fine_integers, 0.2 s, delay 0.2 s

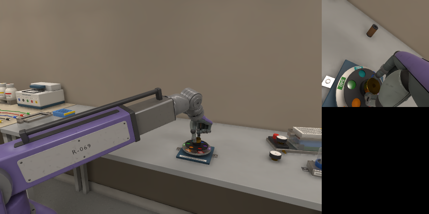R 655 -337 69, -1 1 -100, 97 -23 -1, 11, tips 14 25 122, 16 66 123, 6 34 82, -8 30 74, -17 31 66. Base. Camera -132 -501 431, 88 38 -27, 40 -92 0
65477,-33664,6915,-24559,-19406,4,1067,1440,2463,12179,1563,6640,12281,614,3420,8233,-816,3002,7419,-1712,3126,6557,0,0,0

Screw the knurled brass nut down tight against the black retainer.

65456,-33543,6904,-30414,-7682,47,0,1658,4235,11684,1828,4473,11781,684,3211,7571,-821,2836,6800,-1635,3023,5881,-10,16,0
